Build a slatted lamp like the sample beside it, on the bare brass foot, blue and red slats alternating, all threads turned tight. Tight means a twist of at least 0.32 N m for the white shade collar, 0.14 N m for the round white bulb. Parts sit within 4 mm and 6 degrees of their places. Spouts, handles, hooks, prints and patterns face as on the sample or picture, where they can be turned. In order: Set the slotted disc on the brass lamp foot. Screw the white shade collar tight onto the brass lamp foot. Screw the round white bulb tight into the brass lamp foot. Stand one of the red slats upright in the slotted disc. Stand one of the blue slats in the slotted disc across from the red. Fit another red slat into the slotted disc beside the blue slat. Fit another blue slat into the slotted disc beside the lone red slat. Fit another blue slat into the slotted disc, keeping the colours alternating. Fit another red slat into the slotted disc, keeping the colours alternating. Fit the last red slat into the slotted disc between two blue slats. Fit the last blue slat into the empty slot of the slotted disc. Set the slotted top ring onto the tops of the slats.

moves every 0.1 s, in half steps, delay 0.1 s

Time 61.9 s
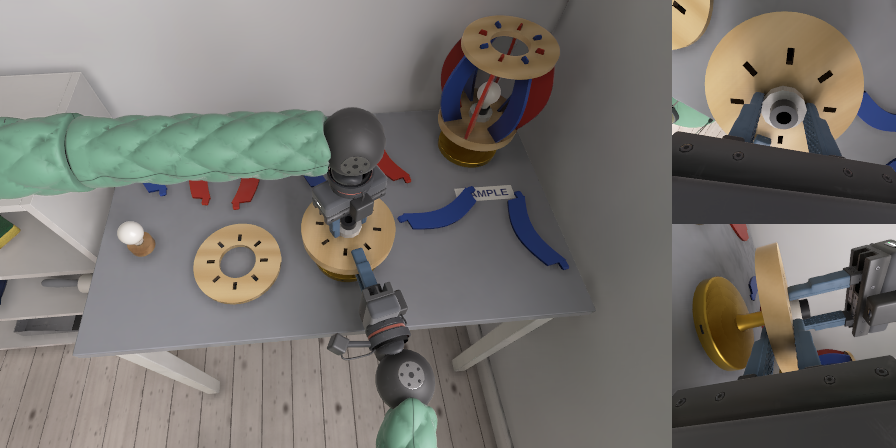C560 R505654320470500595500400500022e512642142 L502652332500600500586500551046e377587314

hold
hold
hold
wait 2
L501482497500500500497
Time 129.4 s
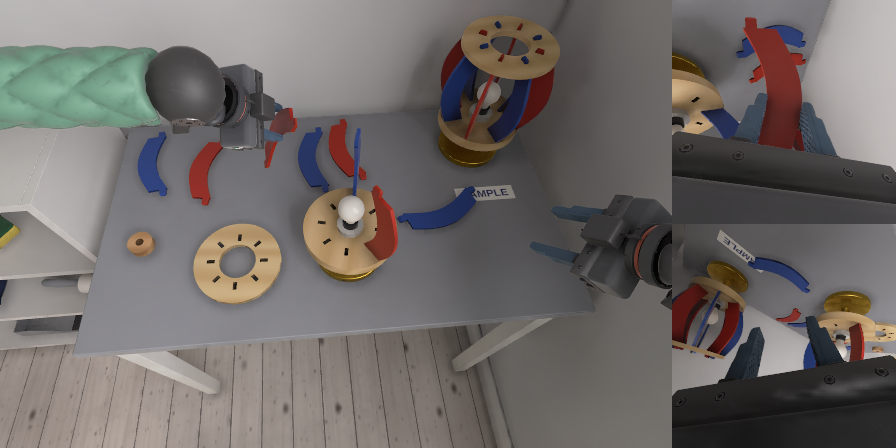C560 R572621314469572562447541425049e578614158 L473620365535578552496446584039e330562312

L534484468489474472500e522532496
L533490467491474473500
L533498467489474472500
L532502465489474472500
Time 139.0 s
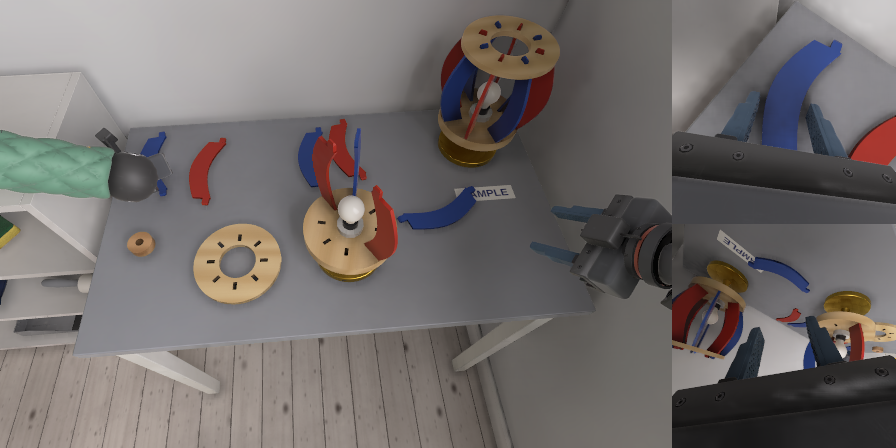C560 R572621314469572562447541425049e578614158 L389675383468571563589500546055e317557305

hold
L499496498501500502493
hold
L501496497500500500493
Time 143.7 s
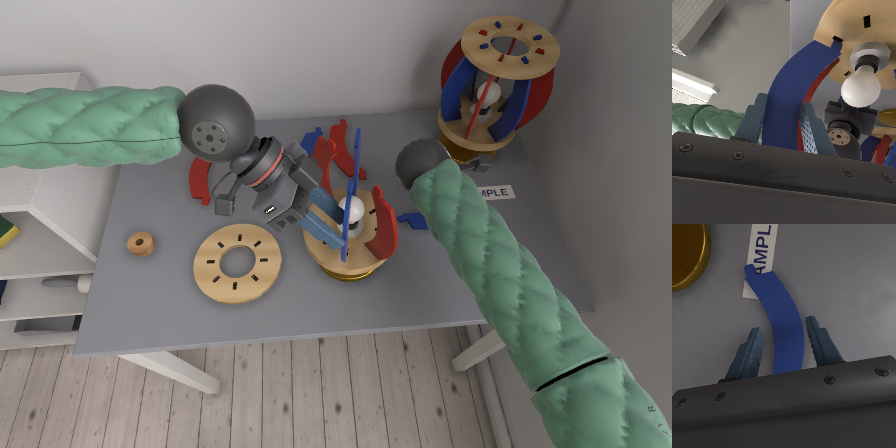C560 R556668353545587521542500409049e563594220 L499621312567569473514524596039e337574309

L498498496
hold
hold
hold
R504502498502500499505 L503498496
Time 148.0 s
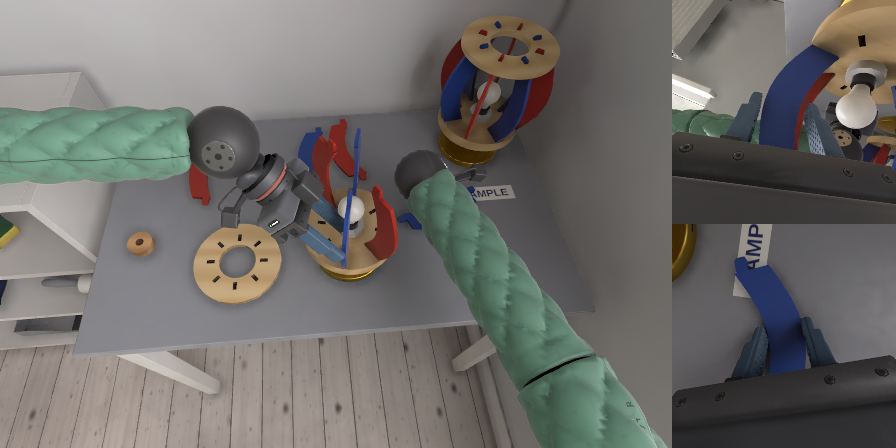C560 R557675353546586521542499409040e559595221 L499628312567569473514524596050e338577308

R499472461504506505500 L479478501500502500500
R501454437510512511500 L462470499e472470502
R498440423513520518500 L448466494503506501500
R501434415515524522500 L441470493508512503500
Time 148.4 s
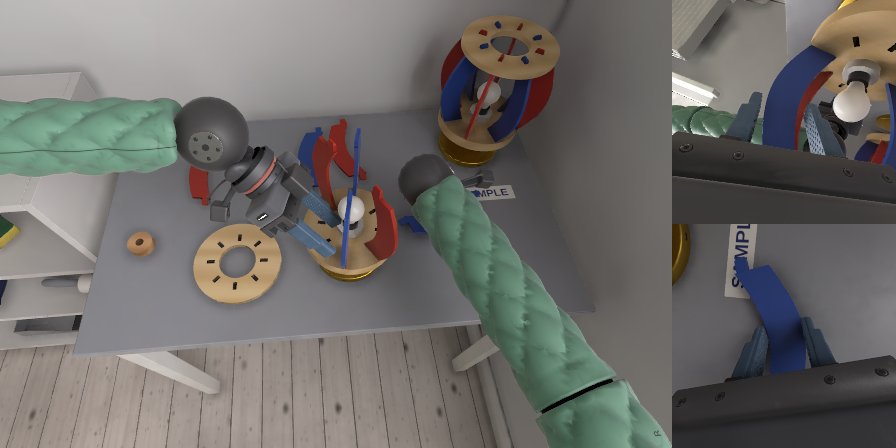C560 R556669346543587522538505407040e566597213 L495625312567569472515524596050e334573308

R502430417516524523500 L441480497513516505500
R505428422516526524500 L445488506514520506500
R509426427516526523500 L449494514514520506500
R513422430518526523500 L450500520514522506500
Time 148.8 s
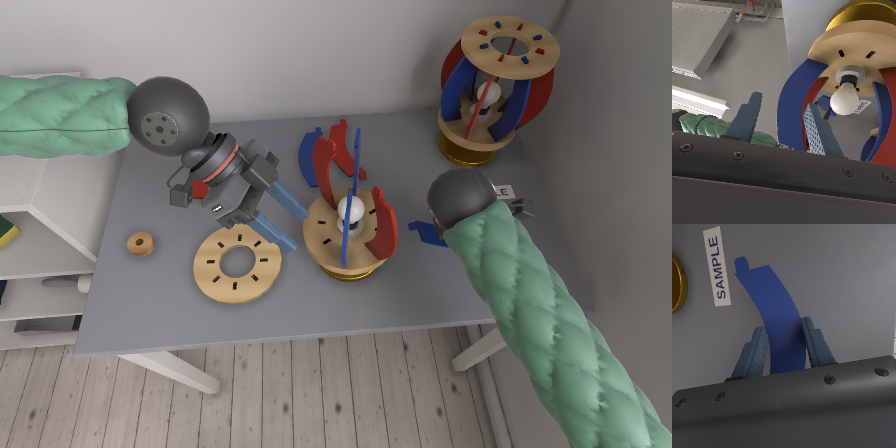C560 R557655329533591526519521404040e577602194 L482620312562573471525517595050e325564307

R515418435518526523500 L453504523514522506500
R518412436516526524500 L454506529515522508500
R516410441516526523500 L459508531514520506500
R509406449518526524500 L461512534514520506500
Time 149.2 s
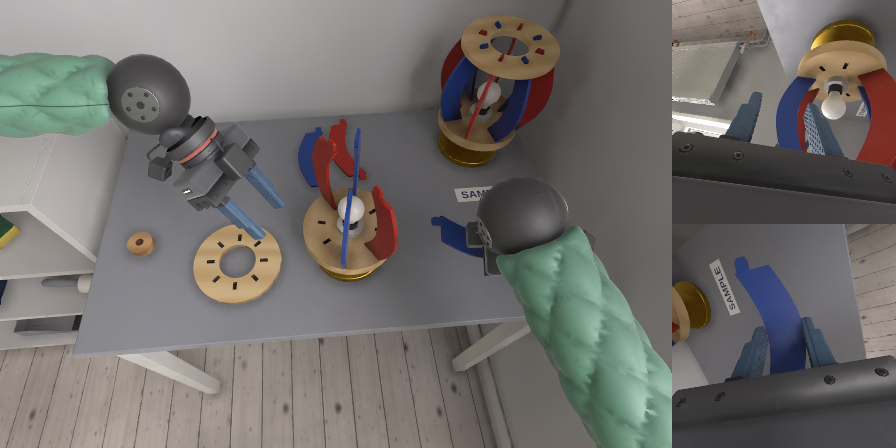C560 R560638315523592532496534406040e584604177 L472621318554579470539509592050e320558307

R498404459518526524500e498512468 L464514535514520506500
R478404473516524524500e485516492 L466516536514520506500
R456406483516526524500 L465518539516522506500
R437412499518526523500 L466518541517522507500
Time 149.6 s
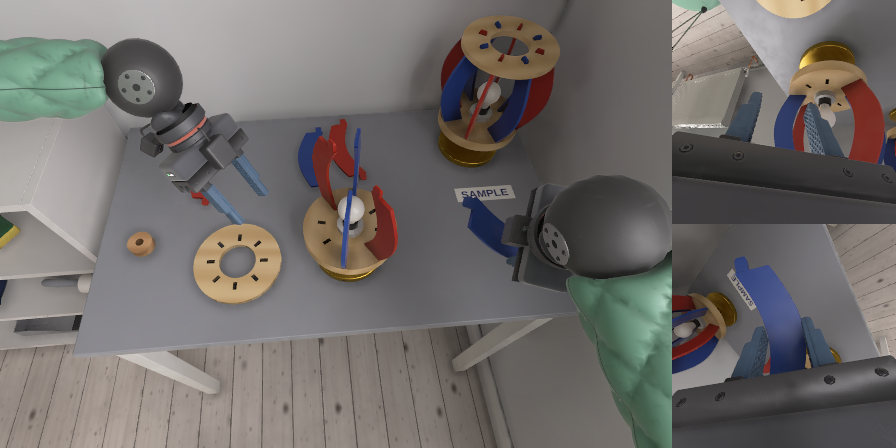C560 R559618306514590541472543414040e584606168 L464625326546584471552501585050e319555307

R427424509518524523500 L468518540515520508500
R419432517518524523500 L470516539514520506500
R413438522518526523500 L470516539516520506500
R407444527518526523500e419534561 L468516540516520506500
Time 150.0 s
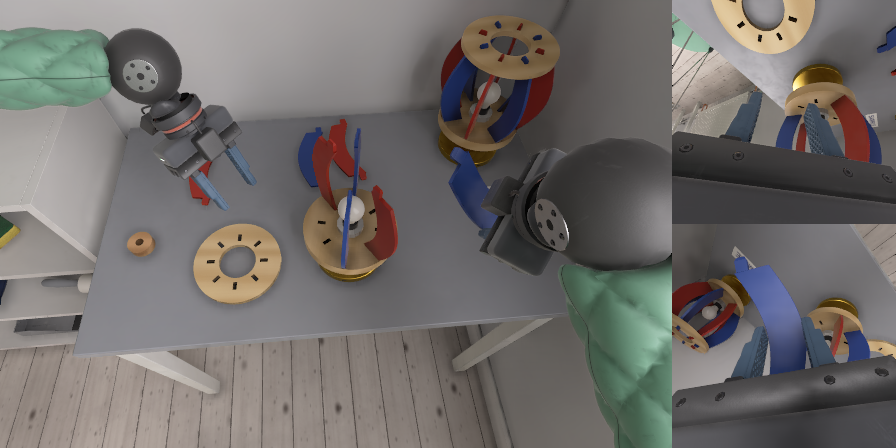C560 R544601308507586550450546427040e575612174 L457629335537589473565495576050e319554308

R404450531518524523500e410534561 L468518540516520506500
R404456535518524523500 L468518540515520508500
R403458538518526524500 L468516540515522508500
R405464537518526523500 L471516541516522506500e511498510
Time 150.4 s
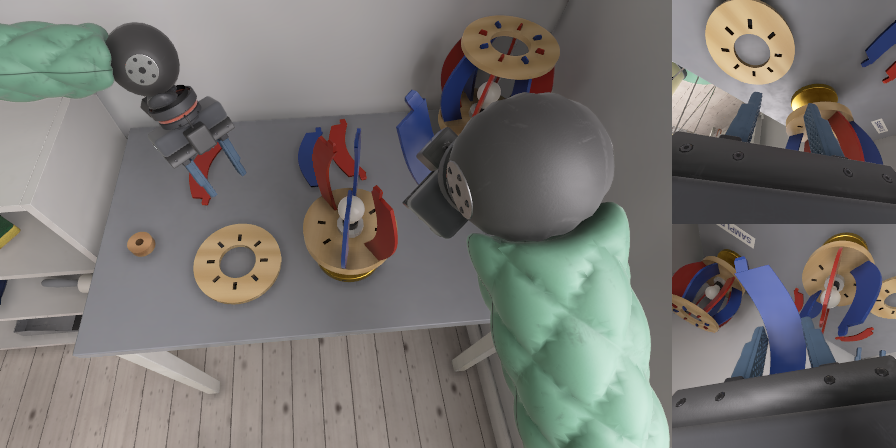C560 R524591315503581559430544444040e557619185 L450634344530593479576491564050e319553309

R404472535518526523500 L469516542516520506500
R404484535518524523500 L468516540514520506500
R403496538519524522500 L468514540514520506500
R409518537519526522500 L471514541516520506500
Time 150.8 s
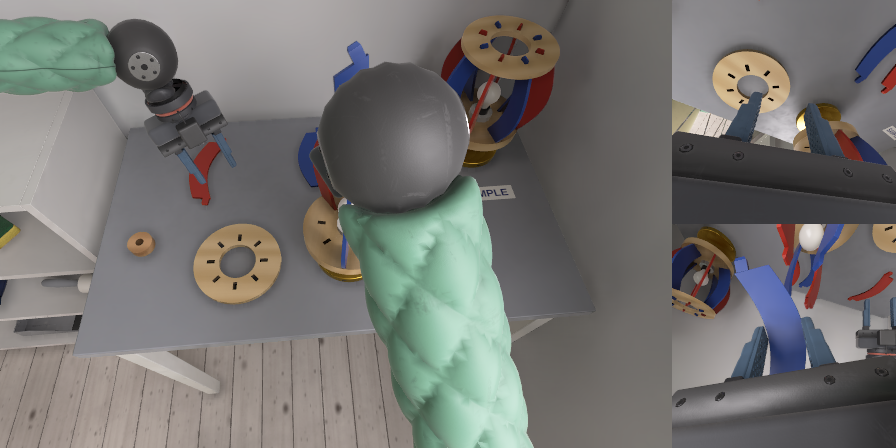C560 R503586324502573568414536464040e537625194 L443638353523596484586488550050e320552310

R417538535518526523500 L471516541517520507500
R433560528518524524500 L471516541517522507500
R452576521518524523500 L471516541516520506500
R471590514518526523500 L470516539514520506500
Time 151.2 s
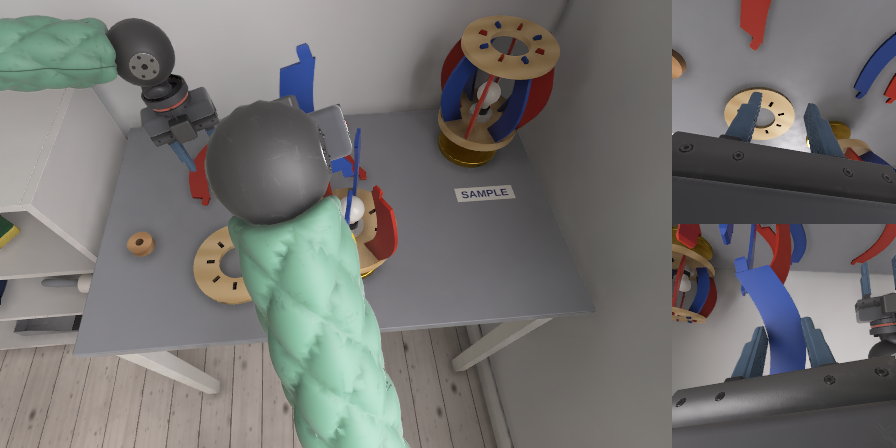C560 R485593332504564577404524486040e515631191 L436642363516598493593487534050e320551310

R483598510518526523500 L471516541514520506500
R495604504518524523500 L471518541516520506500
R503602501517522521500 L471520541516522506500
R505580497513516514500 L470522539517522507500
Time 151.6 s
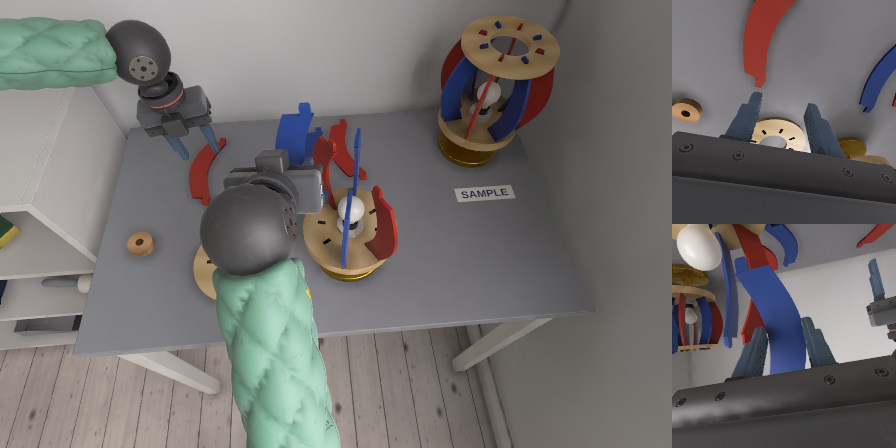C560 R481614335509555583400508506040e499637177 L430646372512599501597488519050e320551310

R507556497508510507500 L473524537516520506500
R507528497504506505500 L473528537514520506500
R503510496501502502500 L477530535514520506500
L477534531517522507500
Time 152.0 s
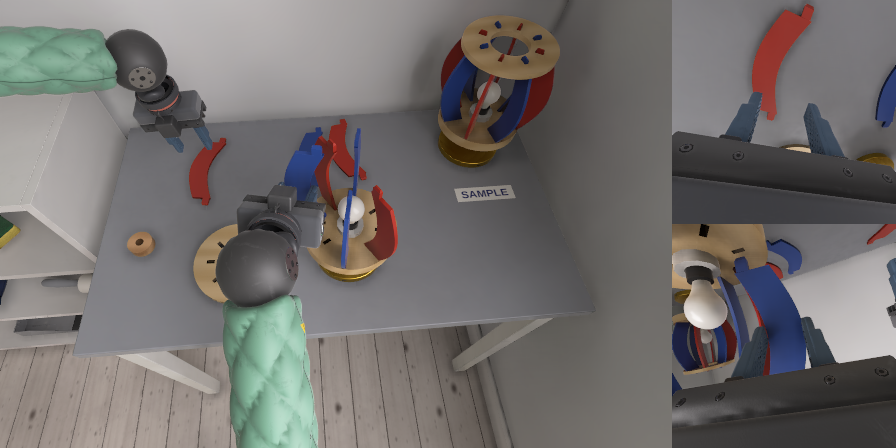C560 R482627335512551585401500515040e492639169 L424652380508599510600491502050e321552310

L481538525516522506500
L485542520516520506500
L490540516514518506500
L494536510511514504500e518516505
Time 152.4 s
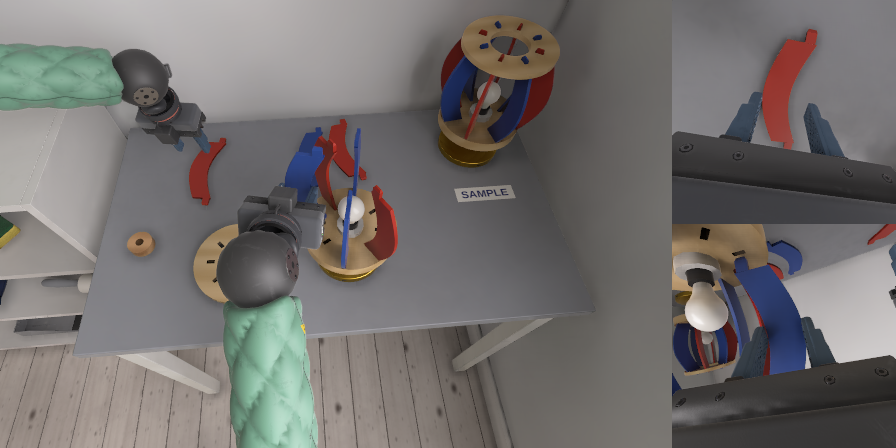C560 R482627335512551585401500515040e492639169 L420661387506598520599497486050e322555310

L497524504508510503500
L500510500
R501496497 L499502498
hold
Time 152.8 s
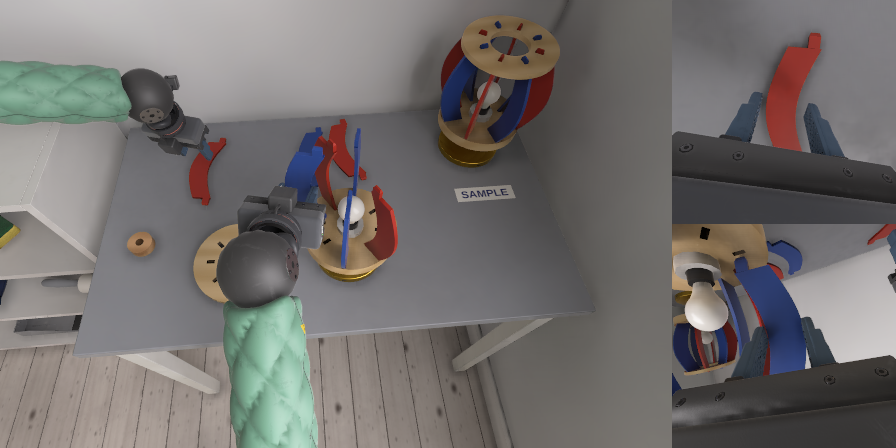C560 R482627335512551585401500515040e492639169 L419668389505597525598500478050e323556310

hold
R501500497 L502502499500500500505
R500502496 L502510499
R500504496 L503518501
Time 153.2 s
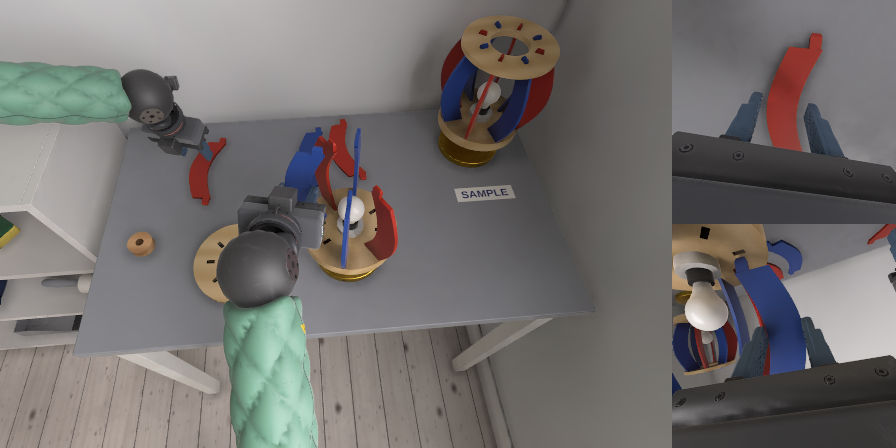C560 R482627335512551585401500515040e492639169 L419668389505597525598500478050e324557310

R501502497 L503522501502498499500
R501504497 L502522499
R501506497 L499516498
R501506497 L499510498500500500500
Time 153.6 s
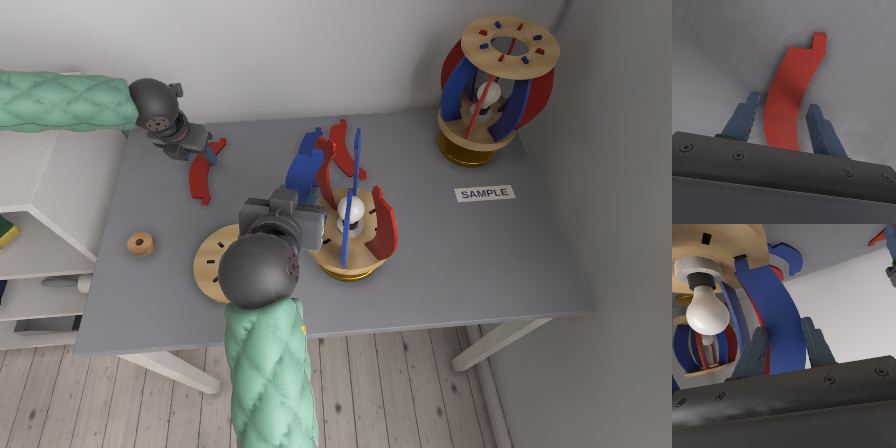C560 R482629335512551585401500515040e492639169 L419673389506597525598500479055e325560310

R501502497 L501504497
L501500497
hold
hold
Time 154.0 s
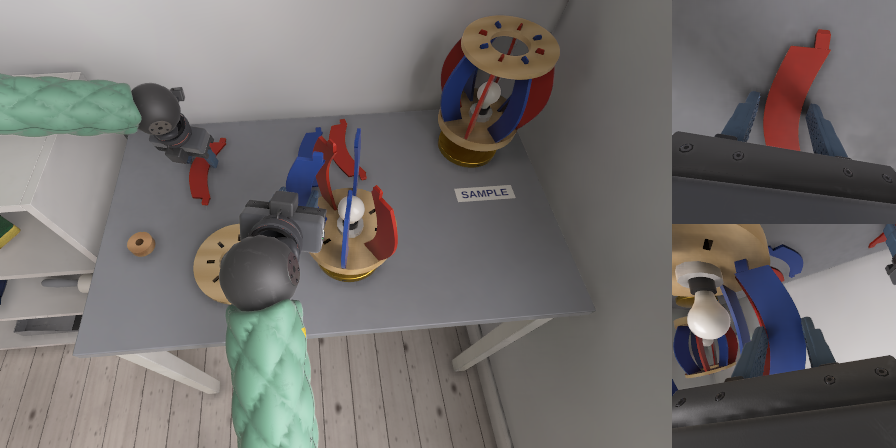C560 R482630335512551585401500514040e492640168 L419675390506597525598500479055e326561310

hold
R501504497
R501508497
R501514497
R501518497
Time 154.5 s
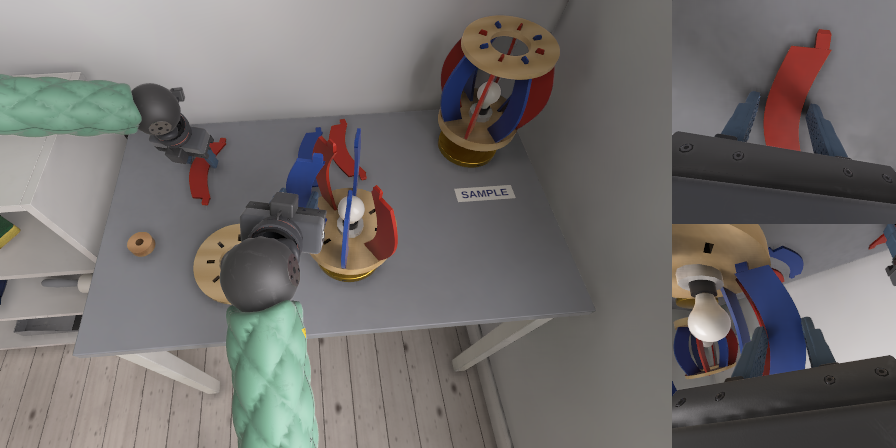C560 R482631335512551585401500514040e492640168 L419675390506597525598500479055e326561310

R501518497
R501514497
hold
hold
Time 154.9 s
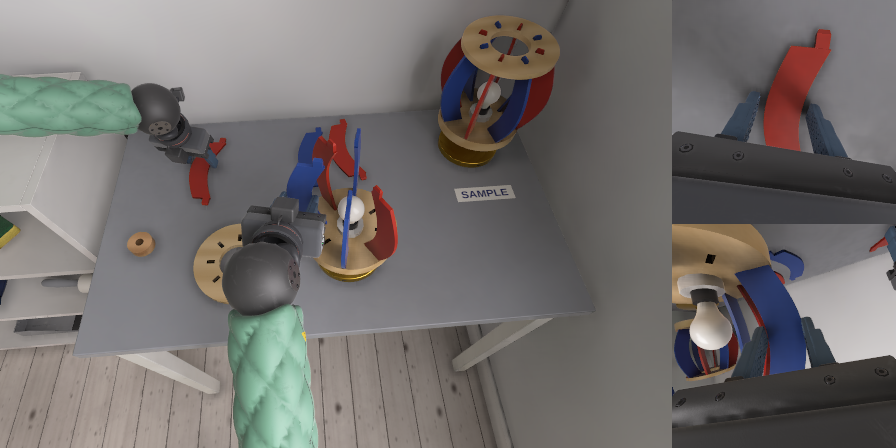C560 R482633335513550586401500515040e492640167 L419675389506597525598500479055e326561310

hold
R501512497496500502510 L501496497500500500493
R501512497498500501509 L501496497
hold
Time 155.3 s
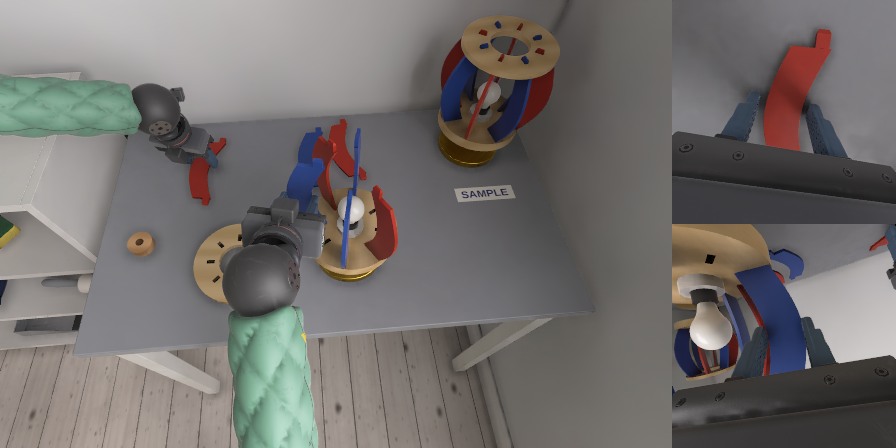C560 R482634335513550586401500515048e492640167 L419675389506597525598500479055e327561310

L501494497500500500493
hold
L500494496500500500493
hold
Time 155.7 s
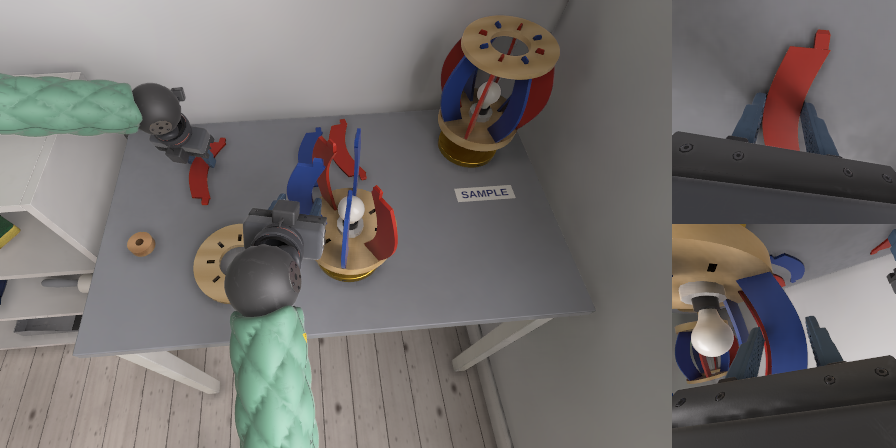C560 R482635335512550586401500515049e492640167 L419675390506597525598500479042e326561310

L499498498500500500493
L499498498500500500504
L501496497
hold
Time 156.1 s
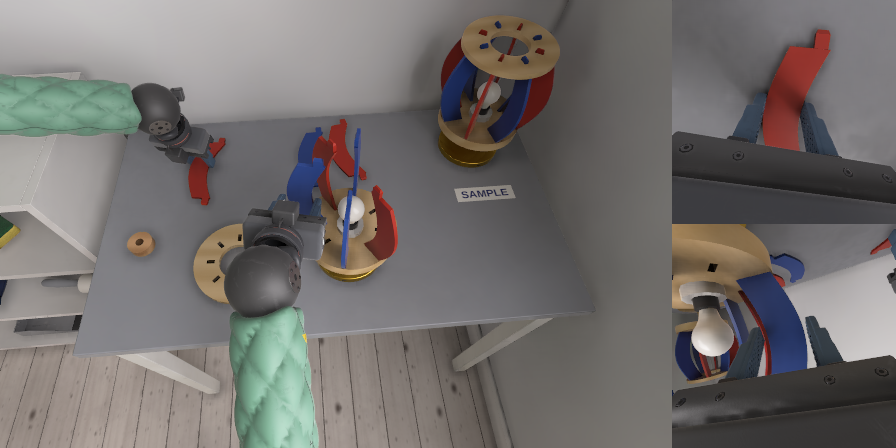C560 R482635335512550586401500515049e492640167 L419676389506597525598500479041e326561310

hold
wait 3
R499490485 L502478495501498497500
R498480472 L505458491501492493500
R494472456498498501500 L508436485500484487500
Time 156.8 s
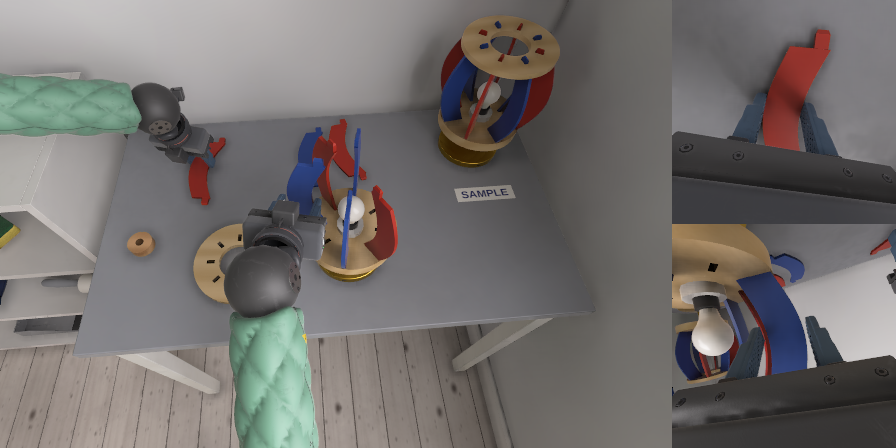C560 R482635334512550586401500515049e492640166 L419674389506597525598499480041e326560310

R493466448497494499500 L515428475499478480500
R495468449496488500500 L521428465499474476500
R497472457494482501500 L528438456500474473500
R501478464492480502500 L532450447500474473500
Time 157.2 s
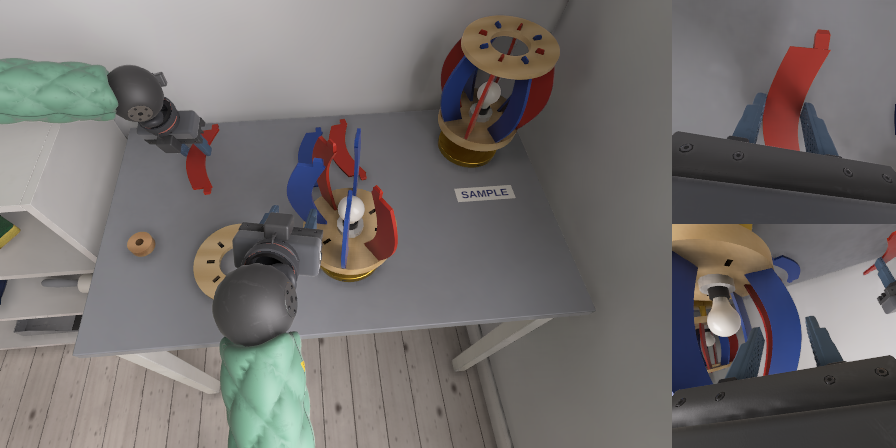C560 R480629325509552585401500510049e495641160 L422661385515595527599486495041e318554307

R500478469490480503500 L536458441500472473500
R500480469490480503500 L534468437499472474500
R502480468492478502500 L537474433498472472500
R505478469492478502500 L536480432500472473500
